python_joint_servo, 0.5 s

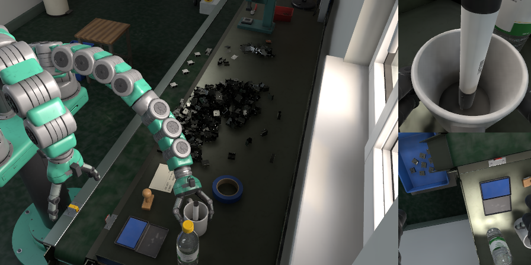R joints 33 7 -12 16 23 30 -105, 585 -359 307, 0 0 -100, 13 99 0, 126, tips 0 -75 146, 12 74 147, -12 74 147. L joints -53 21 30 13 61 10 -18, 852 -158 51, 57 -64 -52, -74 -67 0, 69, tips 0 46 145, 12 -38 146, -12 -41 146. Camera 1073 -780 1072, -25 68 -69, 93 36 2
right.servo_j([0.580, 0.130, -0.217, 0.281, 0.399, 0.531, -1.839])
right.gripper.move(0.126)
right.move_thumb(0.000, -0.075, 0.146)
right.move_index(0.012, 0.074, 0.147)
right.move_middle(-0.012, 0.074, 0.147)
left.servo_j([-0.917, 0.372, 0.520, 0.231, 1.061, 0.172, -0.319])
left.gripper.move(0.069)
left.move_thumb(0.000, 0.046, 0.145)
left.move_index(0.012, -0.038, 0.146)
left.move_middle(-0.012, -0.041, 0.146)

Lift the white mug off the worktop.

left.servo_j([-0.757, 0.351, 0.415, 0.257, 0.943, 0.164, -0.236])
left.gripper.move(0.053)
left.move_thumb(0.000, 0.019, 0.141)
left.move_index(0.012, -0.017, 0.142)
left.move_middle(-0.012, -0.020, 0.143)
